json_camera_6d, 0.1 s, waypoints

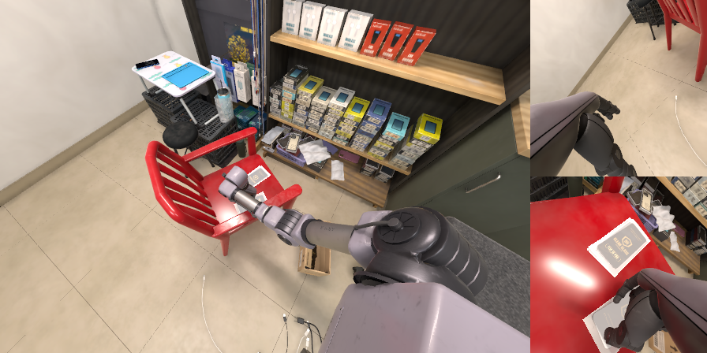R -118 124 928, -26 82 51, 60 -28 75, 25, tips 15 19 124, 23 74 125, 5 44 74, -11 40 66, -27 38 60. L -322 563 453, -1 70 71, 78 45 -43, 96, tips 15 12 123, 26 -105 124, 5 -106 125, -16 -106 122, -40 -102 103. Base. Head -54 59. Camera 1207, 0 -52 -85
{"right": {"position": [-0.118, 0.124, 0.928], "rotation": [-0.755, -0.505, 0.418, 0.600, -0.276, 0.751], "gripper": 0.025, "thumb": [0.015, 0.019, 0.124], "index": [0.023, 0.074, 0.125], "middle": [0.005, 0.044, 0.074], "ring": [-0.011, 0.040, 0.066], "little": [-0.027, 0.038, 0.060]}, "left": {"position": [-0.322, 0.563, 0.453], "rotation": [0.626, -0.551, 0.552, 0.780, 0.452, -0.432], "gripper": 0.096, "thumb": [0.015, 0.012, 0.123], "index": [0.026, -0.105, 0.124], "middle": [0.005, -0.106, 0.125], "ring": [-0.016, -0.106, 0.122], "little": [-0.040, -0.102, 0.103]}, "base": [0.000, 0.000, 0.000], "head": [-0.949, 1.021]}

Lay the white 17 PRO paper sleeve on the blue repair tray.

{"right": {"position": [-0.108, 0.119, 0.931], "rotation": [-0.690, -0.563, 0.455, 0.660, -0.231, 0.715], "gripper": 0.025, "thumb": [0.015, 0.019, 0.124], "index": [0.023, 0.074, 0.125], "middle": [0.005, 0.044, 0.074], "ring": [-0.011, 0.040, 0.066], "little": [-0.027, 0.038, 0.060]}, "left": {"position": [-0.321, 0.563, 0.453], "rotation": [0.624, -0.550, 0.555, 0.781, 0.455, -0.427], "gripper": 0.096, "thumb": [0.015, 0.012, 0.123], "index": [0.026, -0.105, 0.124], "middle": [0.005, -0.106, 0.125], "ring": [-0.016, -0.106, 0.122], "little": [-0.040, -0.102, 0.103]}, "base": [0.000, 0.000, 0.000], "head": [-0.953, 1.018]}
